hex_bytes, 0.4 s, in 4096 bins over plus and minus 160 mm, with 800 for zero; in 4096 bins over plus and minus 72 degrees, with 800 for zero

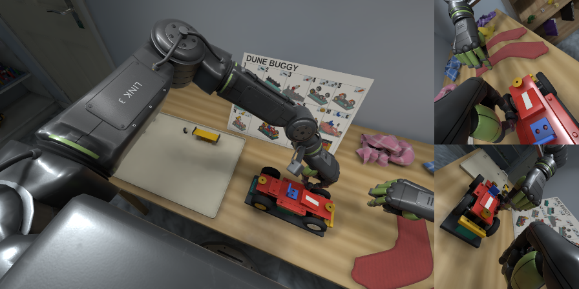R 427 518 166, -11 95 29, -81 -26 53, 0, tips 21 44 80, 17 48 125, 6 43 75, -10 40 66, -22 39 60. L 269 513 221, -1 100 -3, -92 0 40, 1, tips 15 -36 124, 16 -59 125, 6 -45 62, -10 -42 56, -22 -42 51. Base. Head 22 55. Camera 625, 0 82 58, 100 0 0

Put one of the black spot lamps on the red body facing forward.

800800800800800800FFF8008008008008008008008008008008008008008008007FF801854800800800FFF800800800800800800800800800800800800800800800800800800800800
